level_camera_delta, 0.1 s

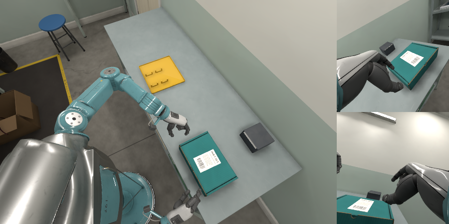R 76 753 36, 54 43 73, 61 -79 1, 32, tips 15 14 124, 16 79 125, 6 43 74. L 27 753 285, 6 95 -31, -99 3 -11, 32, tips 15 -15 124, 15 -79 125, 6 -43 74. Base. Camera 939, -3 88 47, 100 3 0

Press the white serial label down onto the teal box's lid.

done
